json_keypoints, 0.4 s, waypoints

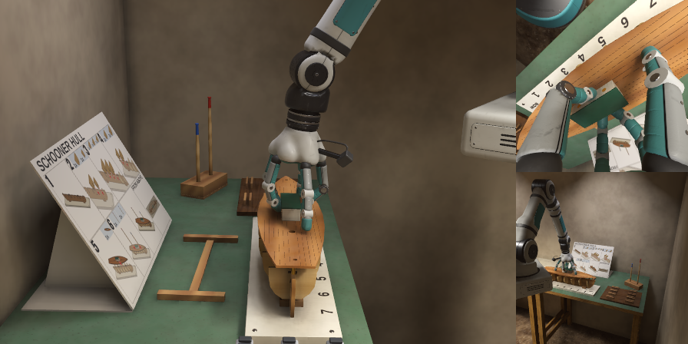R 428 351 143, 11 9 -99, 79 60 14, 30, tips 0 -27 145, 90 -29 145, 12 18 145, -12 18 145, -89 -29 145. Base. Camera -173 1214 517, 59 -76 -28, -79 -62 1
{"arm": {"points": [414.4, 340.4, 261.5, 408.4, 336.3, 139.2, 447.5, 366.0, 146.3], "thumb": [0.0, -26.6, 145.4], "index": [89.8, -29.0, 145.0], "middle": [11.6, 17.5, 144.6], "ring": [-11.6, 17.5, 144.5], "little": [-89.2, -28.9, 144.8]}, "base": [0.0, 0.0, 0.000]}

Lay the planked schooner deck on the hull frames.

{"arm": {"points": [416.5, 341.4, 250.6, 415.0, 341.2, 129.4, 442.4, 362.0, 134.0], "thumb": [0.0, -0.6, 130.4], "index": [89.1, -29.1, 144.9], "middle": [14.6, -1.5, 136.6], "ring": [-14.6, -1.5, 136.5], "little": [-89.8, -28.8, 145.0]}}
